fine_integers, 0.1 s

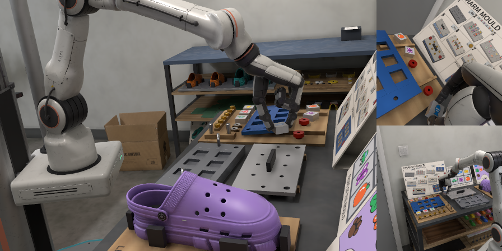R 683 -190 872, 0 -1 -100, 99 13 0, 15, tips 21 41 176, 21 90 178, 9 64 89, -14 60 80, -31 59 72. Base. Camera 481 -1199 1224, -3 95 -31, 99 0 -11
68262,-19049,87221,20678,23594,-102,1515,2124,4055,17634,2146,9013,17801,944,6386,8941,-1406,6028,7955,-3095,5925,7223,0,0,0

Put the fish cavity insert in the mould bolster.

64411,-21494,87221,18199,25769,-51,0,2317,5817,17149,2485,7216,17310,937,6404,8956,-1421,6026,7972,-3025,5889,7304,2,-22,0
